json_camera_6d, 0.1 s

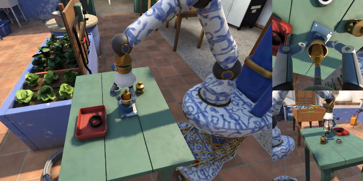R -43 31 661, 2 75 66, 99 -10 8, 55, tips 0 -35 146, 30 17 146, -31 18 146. Base. Camera 1359, -2 -74 -67
{"arm": {"position": [-0.043, 0.031, 0.661], "rotation": [-0.126, -0.655, 0.745, 0.992, -0.099, 0.081], "gripper": 0.055, "thumb": [0.000, -0.035, 0.146], "index": [0.030, 0.017, 0.146], "middle": [-0.031, 0.018, 0.146]}, "base": [0.000, 0.000, 0.000]}

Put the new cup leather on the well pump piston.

{"arm": {"position": [-0.043, 0.025, 0.655], "rotation": [-0.126, -0.655, 0.745, 0.992, -0.099, 0.081], "gripper": 0.063, "thumb": [0.000, -0.041, 0.146], "index": [0.035, 0.020, 0.146], "middle": [-0.036, 0.021, 0.146]}, "base": [0.000, 0.000, 0.000]}
